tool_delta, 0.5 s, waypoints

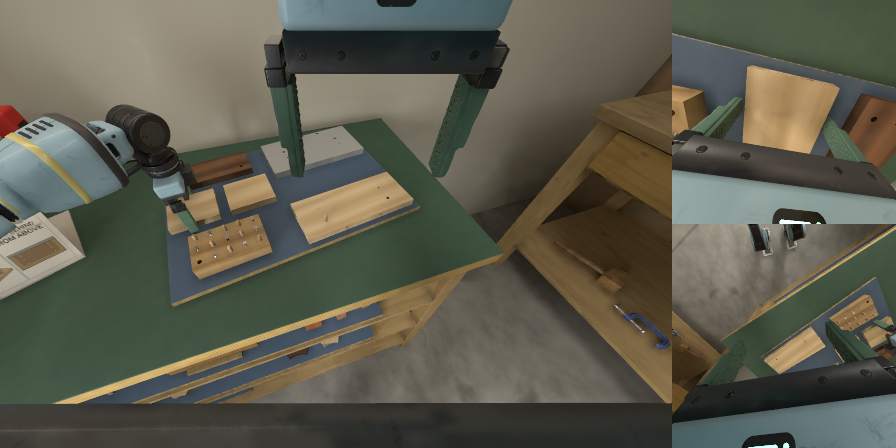R 28 127 178, 0 100 0, -100 0 0, 110. L -350 440 414, -1 100 1, -43 -1 90, 110. Base. Head 0 50. Camera 467, 0 77 64, 100 0 0

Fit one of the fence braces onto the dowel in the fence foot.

R500500500 L500500501500500500463 B500500500
